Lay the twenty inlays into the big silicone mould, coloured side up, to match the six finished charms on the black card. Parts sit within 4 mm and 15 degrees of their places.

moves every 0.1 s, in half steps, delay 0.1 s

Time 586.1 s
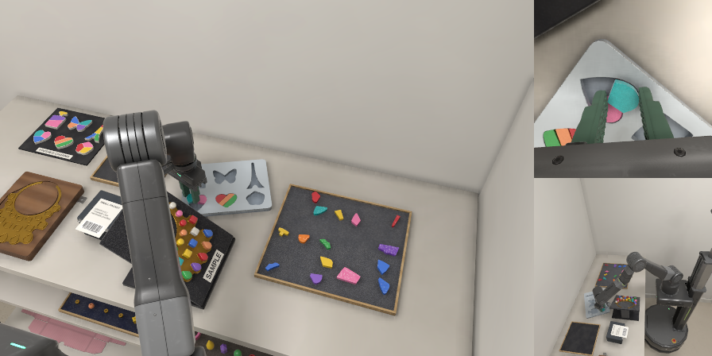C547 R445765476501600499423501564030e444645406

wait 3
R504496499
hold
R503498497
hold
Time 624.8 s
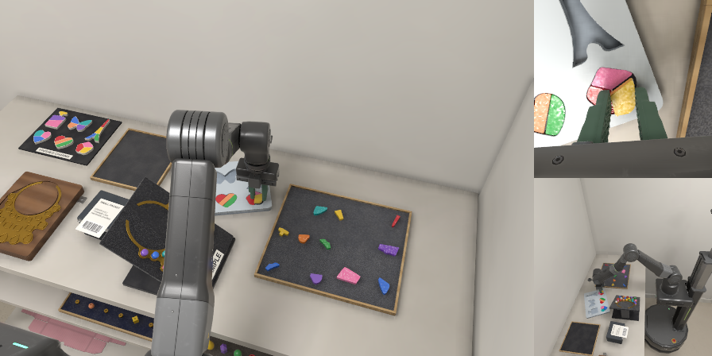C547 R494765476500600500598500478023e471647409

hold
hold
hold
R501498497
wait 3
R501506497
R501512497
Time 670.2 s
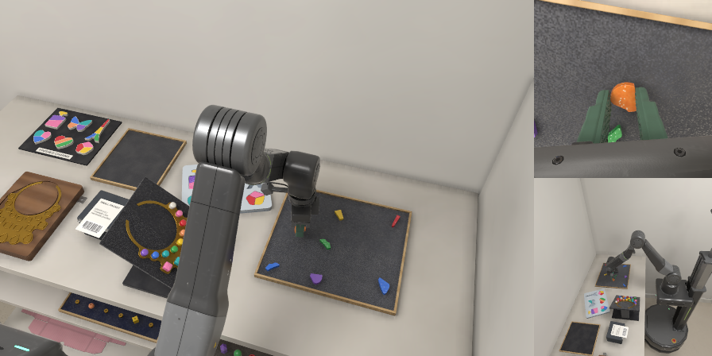C547 R520760444500600500507500600023e487633393

R416488574500496500500
R411498578500494500500
R413500579501494502500
R415500576501494502500
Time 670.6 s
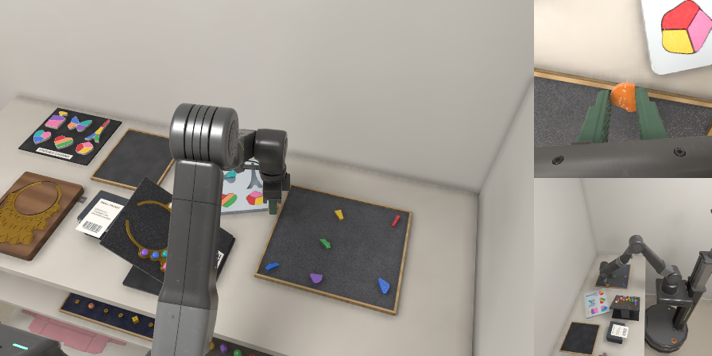C547 R502757461500600499503501600023e476635398

R415498576503494501500
R413498577502496499500
R413500577500496500500
R415502576501494502500
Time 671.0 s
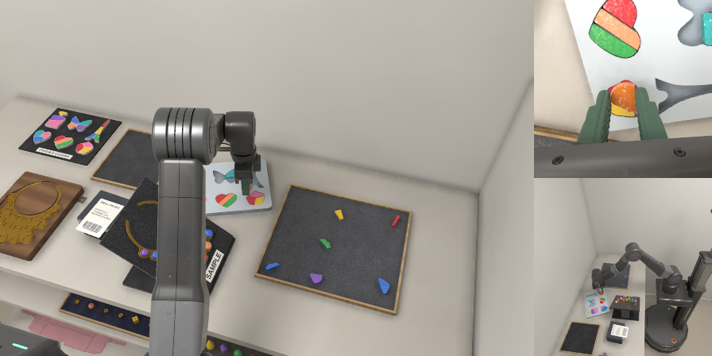C547 R483757479500600499499501600023e466642406

R418504573
R433518560503498501500
R452530542502498499500
R477532522
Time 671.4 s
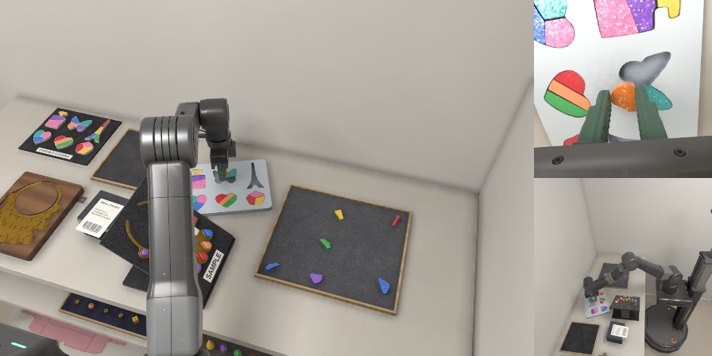C547 R466760494500600500496500600023e456653414

R494524506
R501512497
hold
hold
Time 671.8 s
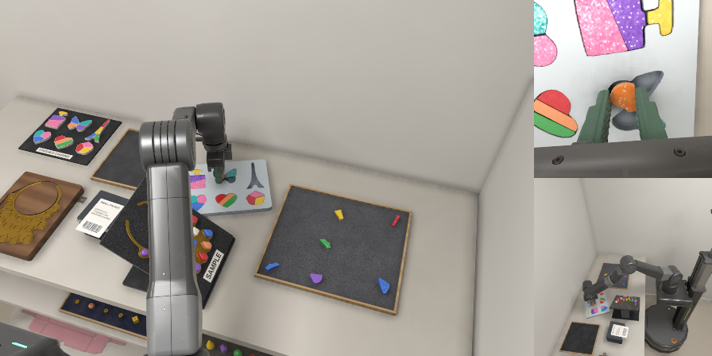C547 R464765495500600500496500600023e454658416

hold
hold
hold
R503498497
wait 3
R501504497
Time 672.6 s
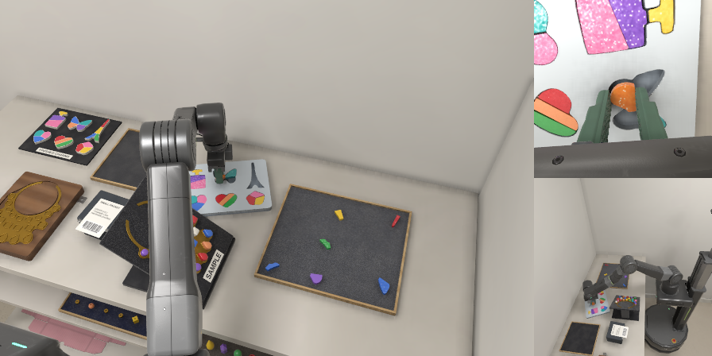C547 R464765495500600500496500600023e455658416

R501510497
R499508496
R498502494500498500500
hold
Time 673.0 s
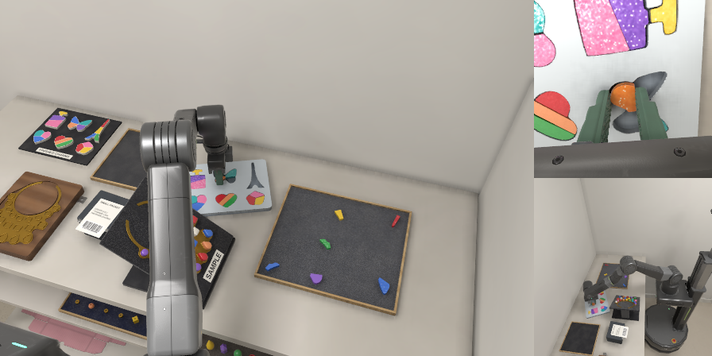C547 R464767495500600500496500600023e454659417

hold
hold
R501498497501500502510
R501498497501500502509
R501496497500500500500
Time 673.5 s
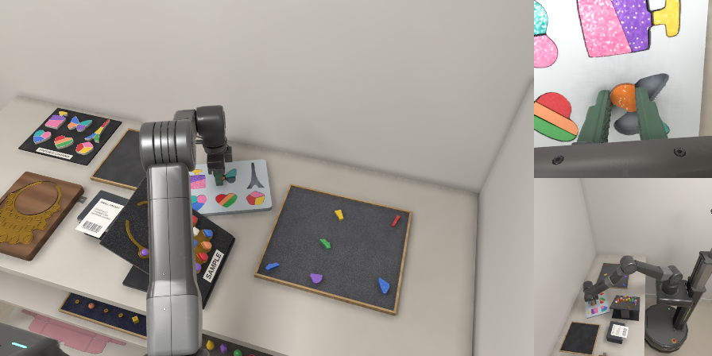C547 R464767495500600500495500600023e454659417

hold
R499498498
hold
hold
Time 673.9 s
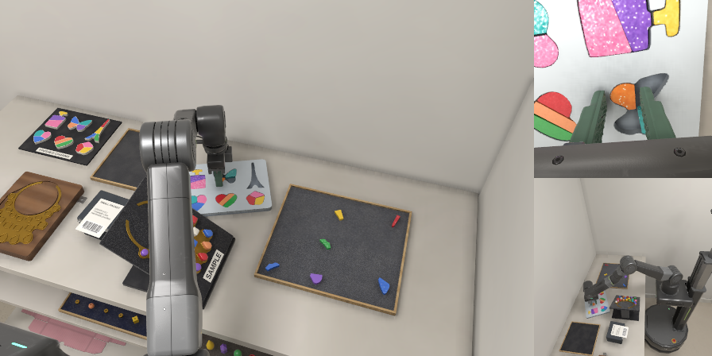C547 R464767495500600500495500600032e454659417

R501498497
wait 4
R503480497500502500503
R510462491500504500500
R539458465500512500500
R572464436500520500500
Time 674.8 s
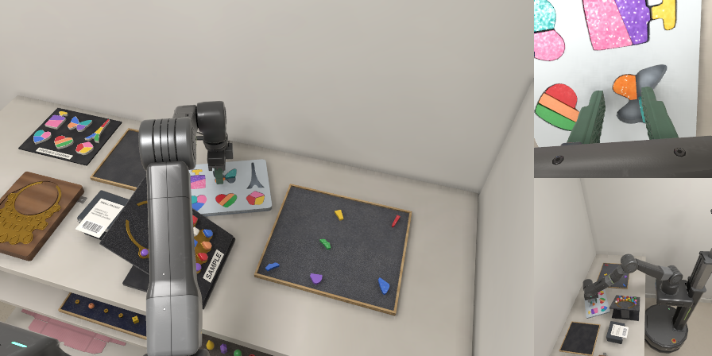C547 R466762493500600500498500600035e455656415

R595478421500528500500
R601492414500534500500
R601498414500538500500
R601498414500542500500
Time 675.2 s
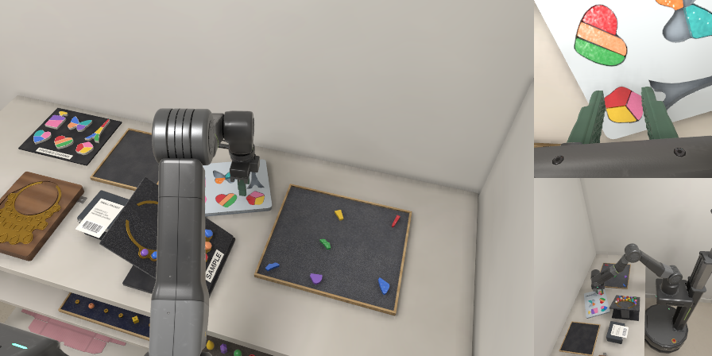C547 R487758476500600500521500598035e465644407

R601498414500544500500
R601498414499546498500
R601498414499548498500
R601498412498548501500
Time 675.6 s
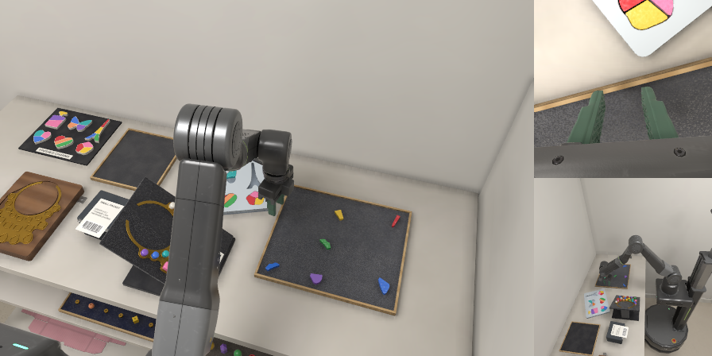C547 R509758457500600500553500585035e478636399

R601498414500548500500
R599500415499548498500
R599498415499548498500
R601498414498546501500
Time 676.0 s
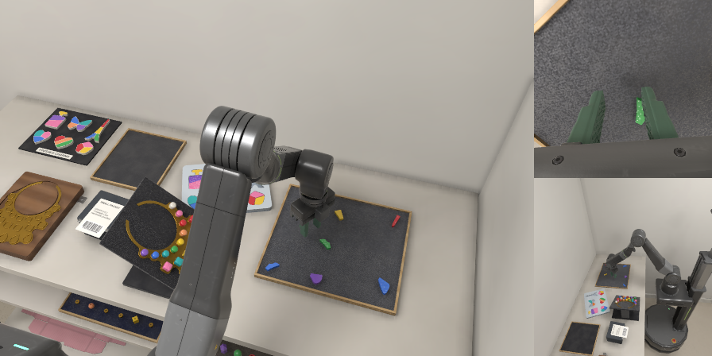C547 R531758439500600500580500560035e490632390

R601498414498542501500
R599500415499540498500
R597498414499538498500
R596498416499534498500
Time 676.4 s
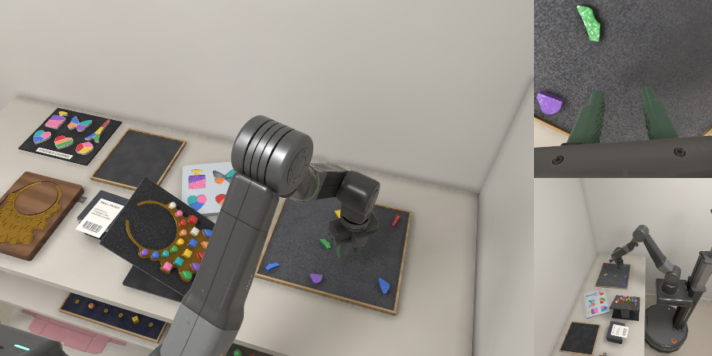C547 R554758420500600500595500531035e504631382

R585500428499526498500
R568504441500518500500
R543506462500510500500
R523508478499504498500
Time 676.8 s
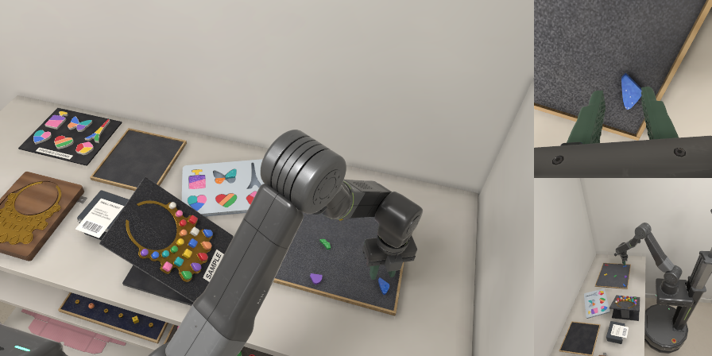C547 R572759405499600501599501513035e515633375

R508504491
hold
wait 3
R496498499
R494498500
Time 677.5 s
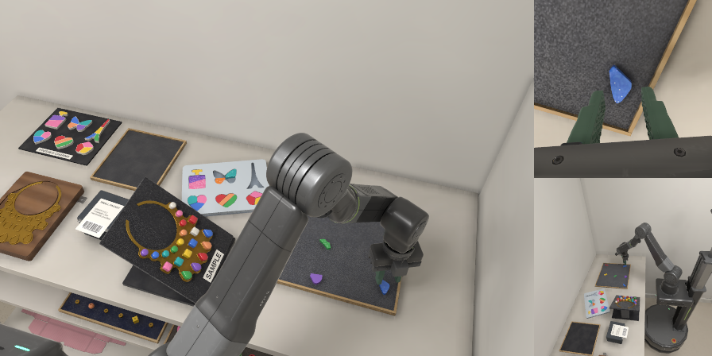C547 R574760404500600500599500512035e518634374

hold
hold
hold
R497506499
R497516499
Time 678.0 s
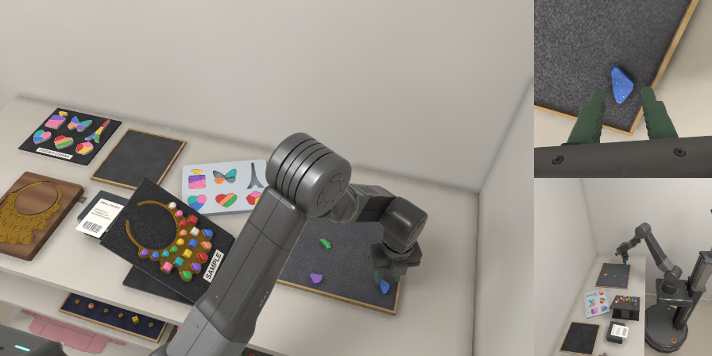C547 R573760404500600500599500512035e517634374

R497524499
R497528499
R497522499
R497514499
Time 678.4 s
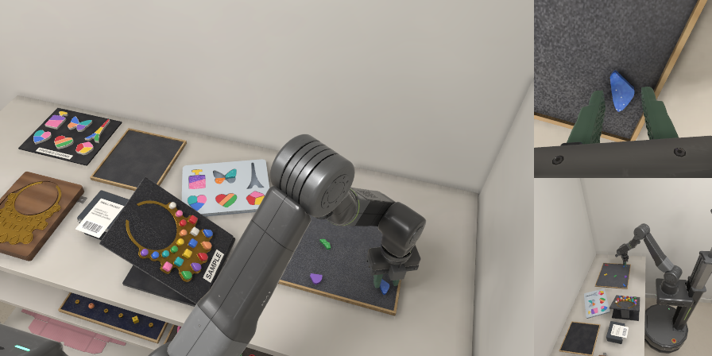C547 R573765404500600500599500512035e519636376

hold
hold
R497498499500500500484
hold
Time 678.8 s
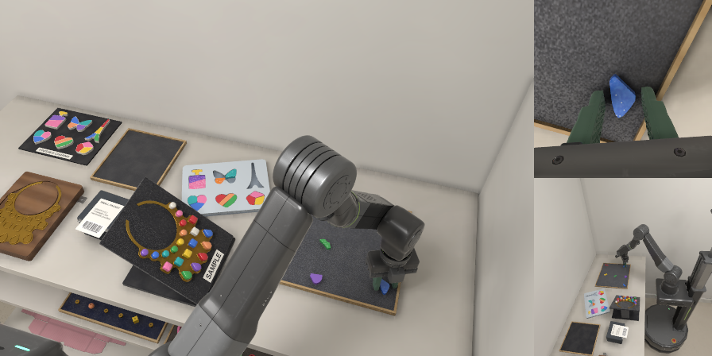C547 R573767404500600500599500512035e520637376

hold
hold
hold
hold
hold
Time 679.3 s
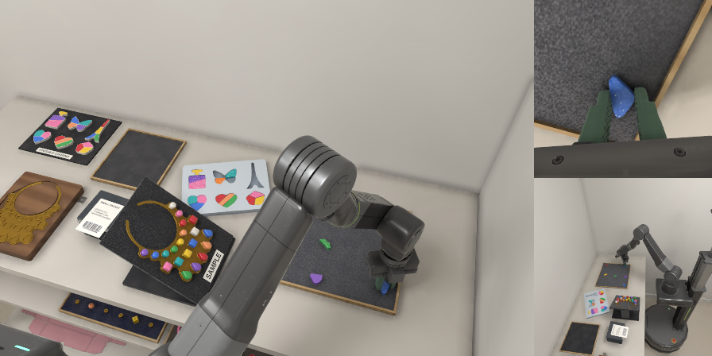C547 R573767404500600500599500512022e520637376

R500498500500500500496
hold
R497498499
hold
R497494499
R497480499500502500500
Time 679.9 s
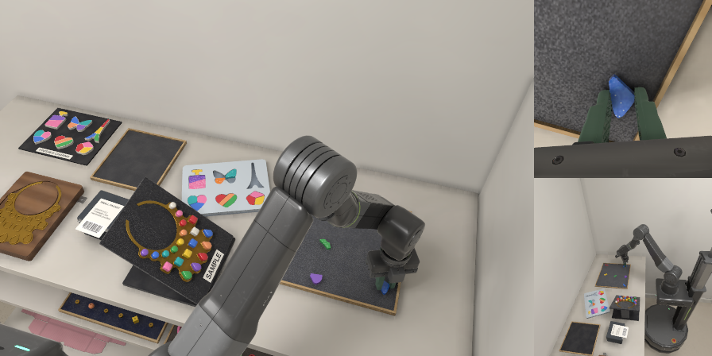C547 R573767404500600500599500512022e520638376

R491464505500506500500
R465454528500516500500
R433456554500528500500
R412472575500540500500
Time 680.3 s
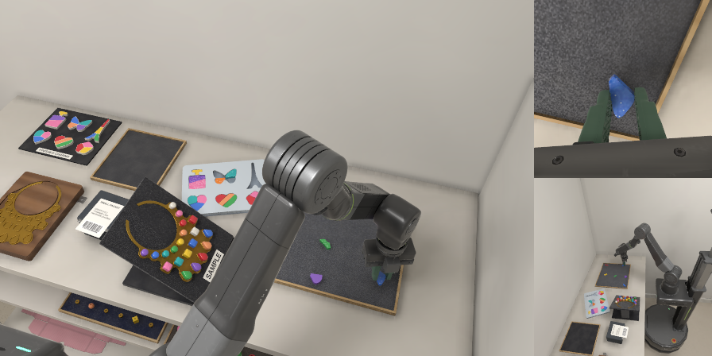C547 R568759408500600500600500503022e516634375

R406488581500548500500
R402498583500554500500
R400498583501558502500
R402498583503562501500
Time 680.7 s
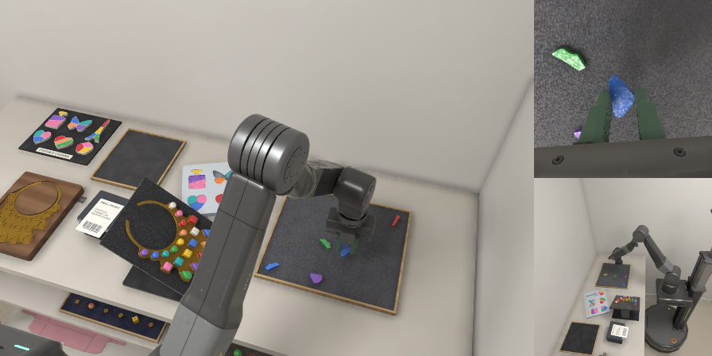C547 R547757426500600499594499466022e502631383

R402498583502566499500
R402498583500568500500
R403500584501570502500
R403500584503572501500
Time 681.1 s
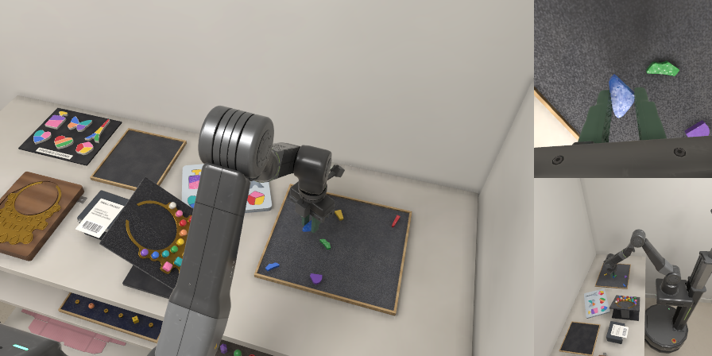C547 R526757445501600499566499425022e490632391

R402498583503572501500
R404498582501572502500
R404498582500570500500
R404500582500568500500
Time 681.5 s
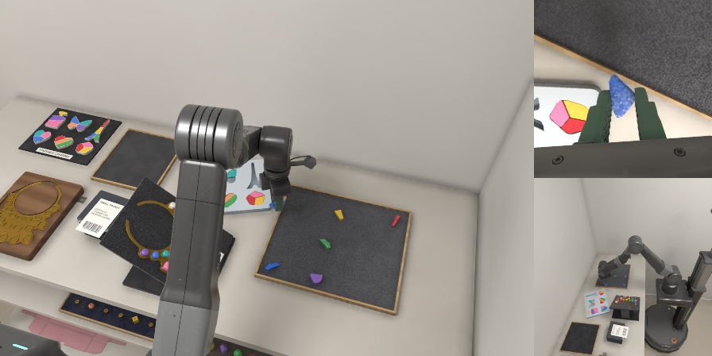C547 R504757464500600499517499401022e478637399

R402498583503566501500
R404498584503562501500
R404500582502556499500
R406502581500550500500
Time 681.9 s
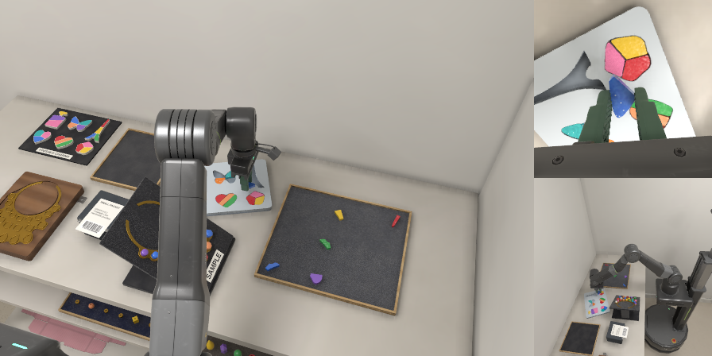C547 R485757480500600500474500403022e466645408

R409504578501544502500
R424518565503534501500
R443530547502524499500
R472532523
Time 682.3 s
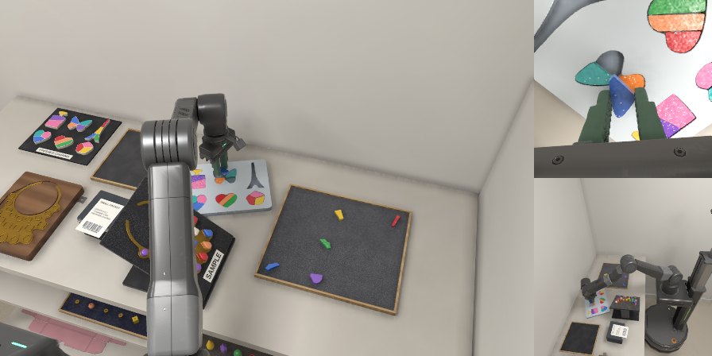C547 R464760499500600500442500418022e455658416

R494526506
R504514499
R503502497501502502500
R501498497
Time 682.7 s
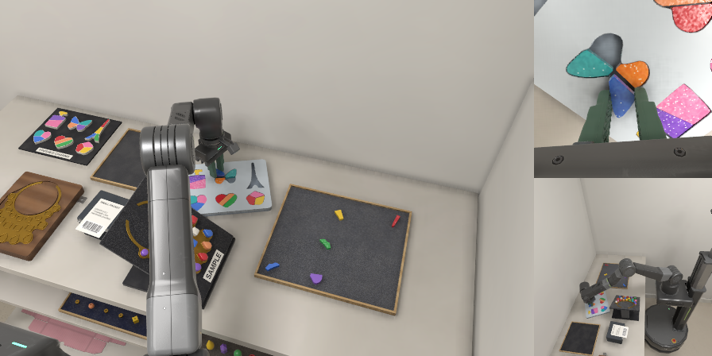C547 R462765501500600500440500420022e453664419

R501498497500500500500
hold
hold
R503498495
hold
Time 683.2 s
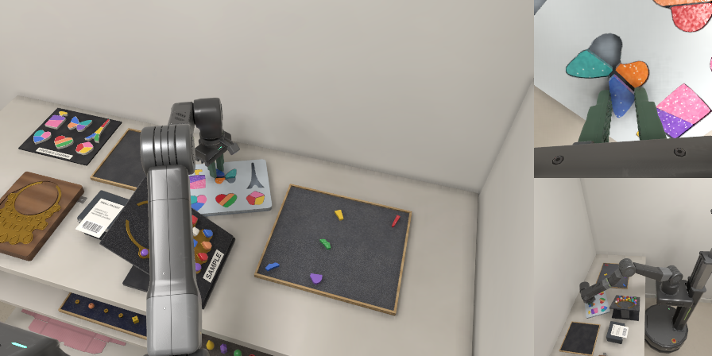C547 R462765501500600500439500421022e453664419

hold
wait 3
R503498497
R505498496
hold
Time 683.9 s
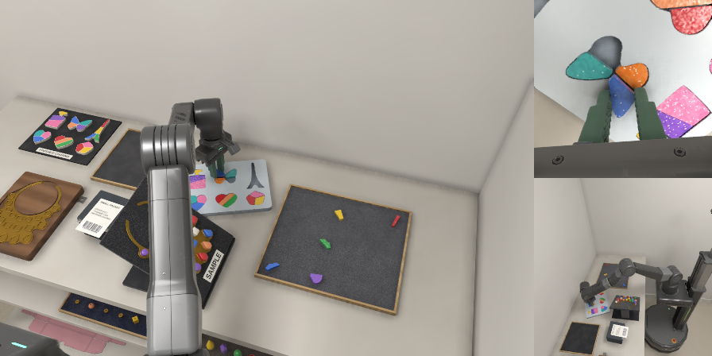C547 R462765501500600500439500421022e453663419

hold
hold
R499496498
hold
R499498498
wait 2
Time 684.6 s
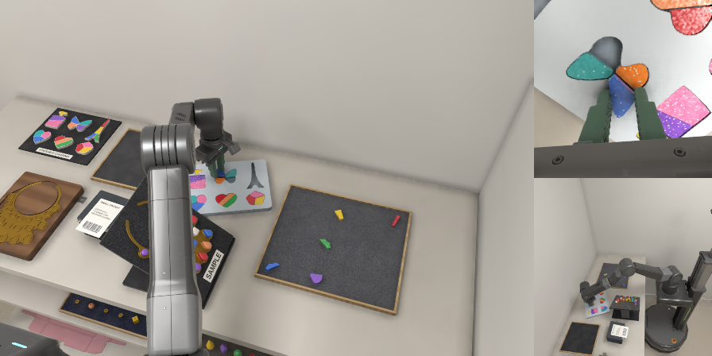C547 R462765501500600500439500421022e453663419

hold
R501504497
R501508497
R501506497
R499502498
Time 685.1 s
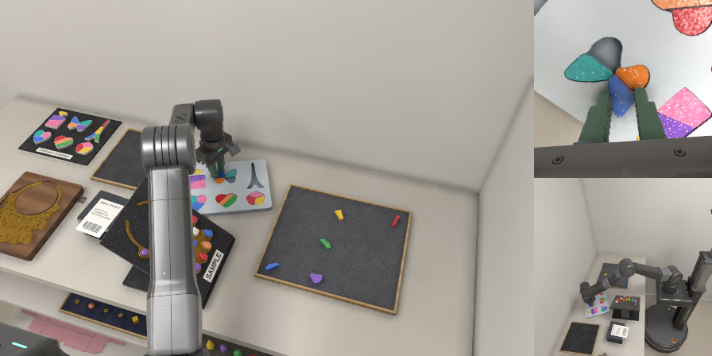C547 R462767501500600500439500421022e453664419

hold
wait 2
R501498497500500500510
R501498497500500500509
hold
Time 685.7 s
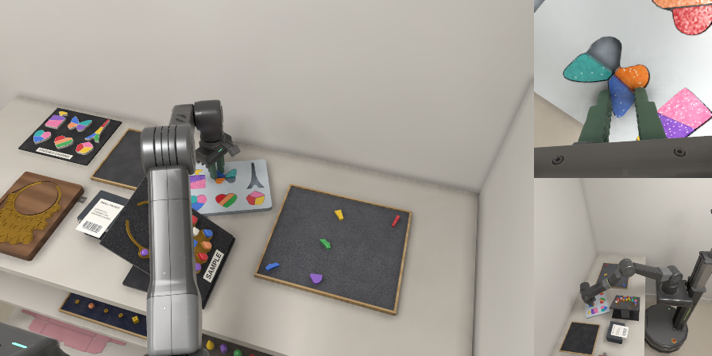C547 R462767501500600500439500421022e453664419

hold
hold
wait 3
R503478495500500500510
R509460489500502500500
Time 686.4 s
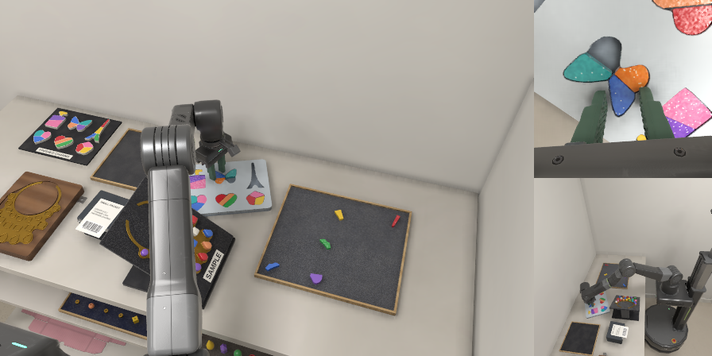C547 R462767501500600500439500421031e453664419

R533456456500506500500
R559466421500510500500
R574478402500514500500
R580492394500516500500
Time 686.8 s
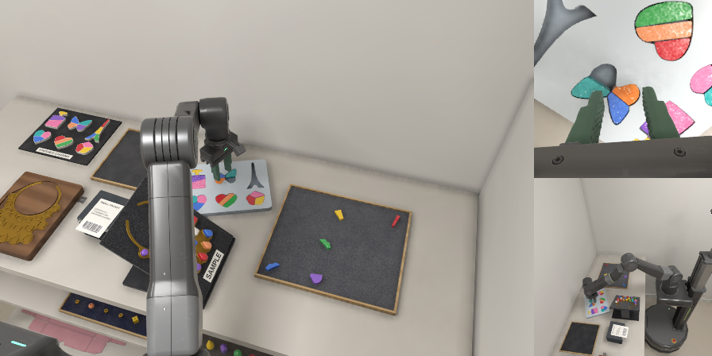C547 R469759492500600500436500423041e457652413

R582498393500518500500
R582498393500520500500
R580498392500522500500
R580498392500522500500
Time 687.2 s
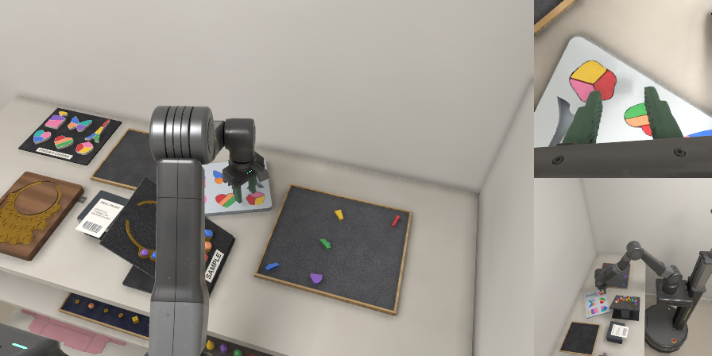C547 R487758468500600500426500433041e467638402

R582498391500522500500
R582498393497520499500
R582498393497520499500
R580500394500520500500
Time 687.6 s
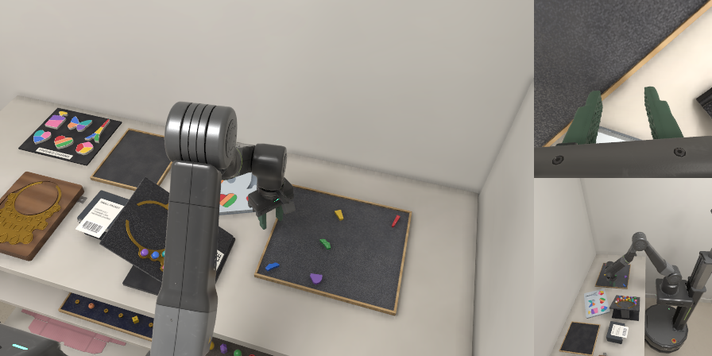C547 R505758445500600500416500446041e477629391

R580498394500518500500
R577498397499516498500
R568500408497512499500
R555504427497508499500
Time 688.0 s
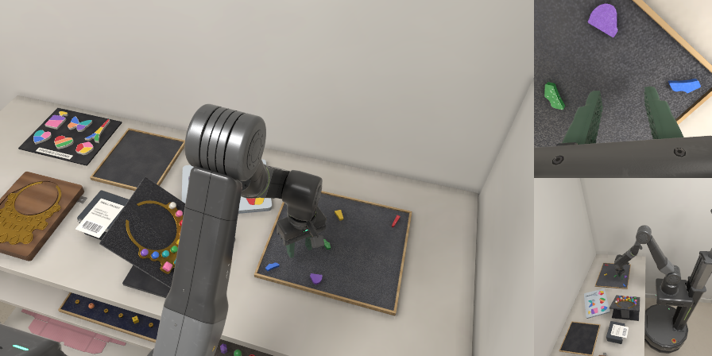C547 R521758424499600501410500457041e488624381

R535508451499506498500
R519510473
R507506487
hold
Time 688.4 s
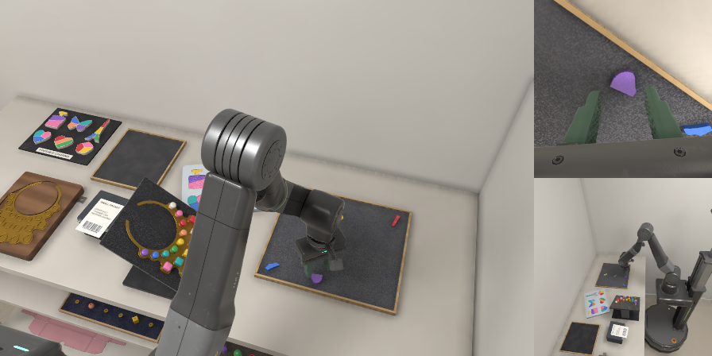C547 R531760410500600500407500463041e494623377

hold
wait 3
R498498501
hold
hold
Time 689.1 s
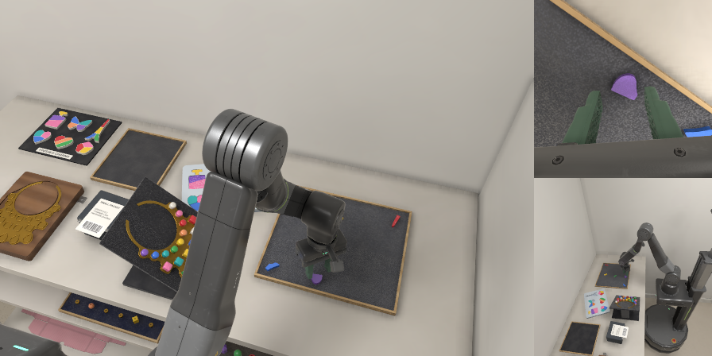C547 R532760410500600500407500463041e494623377

hold
R497506499
R497516499
R497524499
R497528497
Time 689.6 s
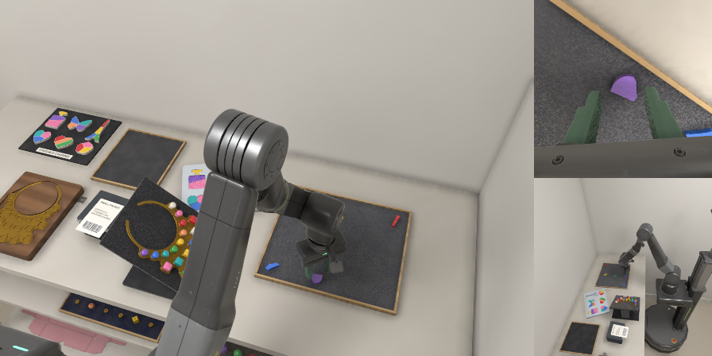C547 R532762410500600500407500463041e495624379

R497524497
R499514498
hold
hold
